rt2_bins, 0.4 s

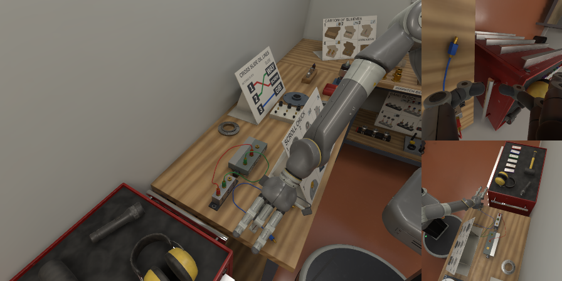R 386 433 101, 5 64 -77, -36 73 59, 26, tips 0 -26 158, 30 123 159, 0 24 160, -30 125 157. Camera 156 743 783, 61 -44 -66, -61 -79 -4

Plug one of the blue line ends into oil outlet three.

0 113 119 119 109 173 147 211 128 128 128 128 128 128 128 128 128 128 128 128
